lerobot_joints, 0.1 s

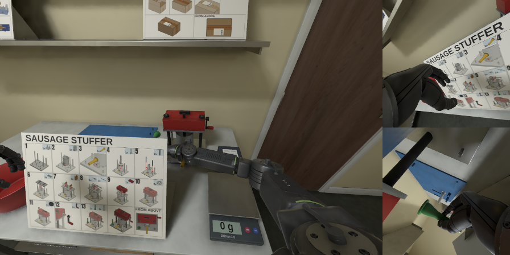R joints 49 39 -65 87 142 -2 109, 662 -85 172, 70 50 51, 26 48 -84, 4, tips 14 27 104, 14 50 105, 6 38 53, -8 36 47, -18 35 43. L joints 115 68 -92 118 79 -80 51, 492 269 323, -1 0 -100, -100 0 1, 36, tips 13 -15 104, 20 -64 106, 5 -64 105, -8 -34 55, -18 -33 50. Torso joints 707. Base. Head -25 35. Camera 134 -37 595, 74 -35 -57, -43 -90 0
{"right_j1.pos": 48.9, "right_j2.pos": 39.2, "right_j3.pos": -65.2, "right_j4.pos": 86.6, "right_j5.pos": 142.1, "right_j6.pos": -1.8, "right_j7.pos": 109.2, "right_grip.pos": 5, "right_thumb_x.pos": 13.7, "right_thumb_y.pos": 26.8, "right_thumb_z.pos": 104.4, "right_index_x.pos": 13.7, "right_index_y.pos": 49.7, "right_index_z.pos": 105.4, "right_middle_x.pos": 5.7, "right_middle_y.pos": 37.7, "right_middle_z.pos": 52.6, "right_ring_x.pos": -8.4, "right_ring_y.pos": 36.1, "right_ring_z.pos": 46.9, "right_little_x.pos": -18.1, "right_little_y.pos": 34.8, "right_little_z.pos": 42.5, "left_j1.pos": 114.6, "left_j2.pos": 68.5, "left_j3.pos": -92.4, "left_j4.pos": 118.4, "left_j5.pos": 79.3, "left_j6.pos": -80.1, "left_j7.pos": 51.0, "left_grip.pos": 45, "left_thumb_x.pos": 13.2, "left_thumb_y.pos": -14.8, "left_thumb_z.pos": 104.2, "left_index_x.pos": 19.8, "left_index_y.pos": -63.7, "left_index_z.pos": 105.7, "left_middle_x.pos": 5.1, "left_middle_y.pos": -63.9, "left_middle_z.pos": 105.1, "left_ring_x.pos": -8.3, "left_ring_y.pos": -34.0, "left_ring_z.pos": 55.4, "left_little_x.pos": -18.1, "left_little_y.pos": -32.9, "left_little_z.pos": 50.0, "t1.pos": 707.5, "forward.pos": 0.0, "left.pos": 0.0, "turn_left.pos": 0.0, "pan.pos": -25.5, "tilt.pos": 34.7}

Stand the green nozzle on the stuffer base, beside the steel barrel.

{"right_j1.pos": 46.7, "right_j2.pos": 38.9, "right_j3.pos": -63.4, "right_j4.pos": 89.3, "right_j5.pos": 147.1, "right_j6.pos": 3.4, "right_j7.pos": 114.4, "right_grip.pos": 0, "right_thumb_x.pos": 15.5, "right_thumb_y.pos": 43.0, "right_thumb_z.pos": 98.2, "right_index_x.pos": 16.2, "right_index_y.pos": 32.9, "right_index_z.pos": 98.5, "right_middle_x.pos": 5.7, "right_middle_y.pos": 37.2, "right_middle_z.pos": 52.9, "right_ring_x.pos": -8.6, "right_ring_y.pos": 35.5, "right_ring_z.pos": 46.5, "right_little_x.pos": -17.5, "right_little_y.pos": 34.0, "right_little_z.pos": 43.1, "left_j1.pos": 114.6, "left_j2.pos": 68.5, "left_j3.pos": -92.5, "left_j4.pos": 118.4, "left_j5.pos": 79.3, "left_j6.pos": -80.1, "left_j7.pos": 51.0, "left_grip.pos": 45, "left_thumb_x.pos": 12.9, "left_thumb_y.pos": -14.5, "left_thumb_z.pos": 104.2, "left_index_x.pos": 19.7, "left_index_y.pos": -63.8, "left_index_z.pos": 105.2, "left_middle_x.pos": 5.3, "left_middle_y.pos": -64.1, "left_middle_z.pos": 105.0, "left_ring_x.pos": -8.4, "left_ring_y.pos": -33.7, "left_ring_z.pos": 54.8, "left_little_x.pos": -17.9, "left_little_y.pos": -32.9, "left_little_z.pos": 50.1, "t1.pos": 707.5, "forward.pos": 0.0, "left.pos": 0.0, "turn_left.pos": 0.0, "pan.pos": -25.3, "tilt.pos": 34.6}
